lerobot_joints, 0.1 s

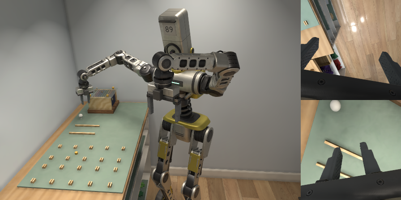R joints 54 110 -73 89 -86 72 93, 232 -655 170, -3 -14 -99, -93 37 -2, 34. L joints 135 26 -122 67 -51 98 -147, 500 197 431, 0 0 -100, 0 100 0, 110. Torso joints 448. Base. Camera 1169 655 860, -72 -56 -41, -60 80 -4
{"right_j1.pos": 54.0, "right_j2.pos": 109.7, "right_j3.pos": -72.8, "right_j4.pos": 88.7, "right_j5.pos": -86.0, "right_j6.pos": 72.3, "right_j7.pos": 93.0, "right_grip.pos": 30, "left_j1.pos": 134.5, "left_j2.pos": 26.0, "left_j3.pos": -121.7, "left_j4.pos": 67.2, "left_j5.pos": -50.9, "left_j6.pos": 97.9, "left_j7.pos": -147.2, "left_grip.pos": 100, "t1.pos": 447.9, "forward.pos": 0.0, "left.pos": 0.0, "turn_left.pos": 0.0}

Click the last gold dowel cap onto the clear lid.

{"right_j1.pos": 51.9, "right_j2.pos": 104.1, "right_j3.pos": -69.2, "right_j4.pos": 92.8, "right_j5.pos": -92.1, "right_j6.pos": 73.4, "right_j7.pos": 101.2, "right_grip.pos": 30, "left_j1.pos": 134.5, "left_j2.pos": 26.0, "left_j3.pos": -121.7, "left_j4.pos": 67.2, "left_j5.pos": -50.9, "left_j6.pos": 97.9, "left_j7.pos": -147.2, "left_grip.pos": 100, "t1.pos": 447.9, "forward.pos": 0.0, "left.pos": 0.0, "turn_left.pos": 0.0}
